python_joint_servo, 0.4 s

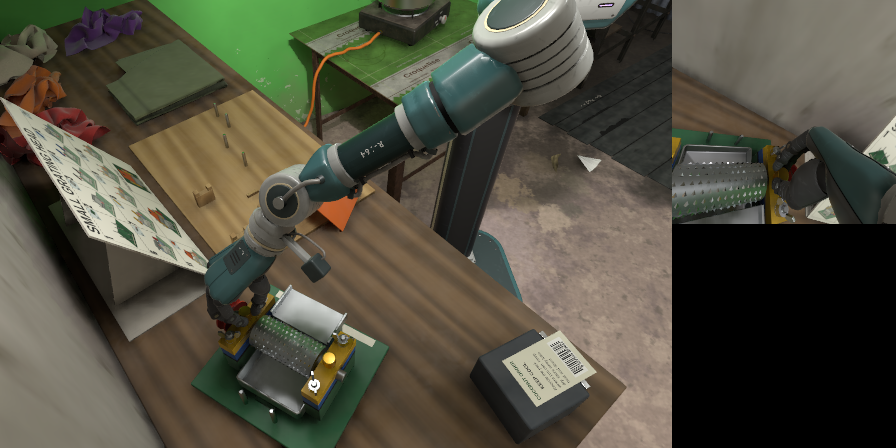R joints 94 4 125 90 123 25 124, 474 -561 923, 1 -1 -100, 40 -91 1, 9, tips 15 32 124, 24 53 125, 7 60 125, -10 43 56, -22 41 51. Torso joints 786. Base. Camera 837 -440 1556, -64 4 -77, 8 100 -2
arm.servo_j([1.648, 0.062, 2.178, 1.578, 2.155, 0.429, 2.166])
arm.gripper.move(0.009)
arm.move_thumb(0.015, 0.032, 0.124)
arm.move_index(0.024, 0.053, 0.125)
arm.move_middle(0.007, 0.060, 0.125)
arm.move_ring(-0.010, 0.043, 0.056)
arm.move_little(-0.022, 0.041, 0.051)
torso.move(0.786)
base.move(0.000, 0.000, 0.000)

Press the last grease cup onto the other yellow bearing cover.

arm.servo_j([1.637, 0.061, 2.178, 1.575, 2.170, 0.432, 2.161])
arm.gripper.move(0.000)
arm.move_thumb(0.016, 0.056, 0.115)
arm.move_index(0.022, 0.044, 0.122)
arm.move_middle(0.006, 0.044, 0.118)
arm.move_ring(-0.010, 0.044, 0.055)
arm.move_little(-0.022, 0.042, 0.052)
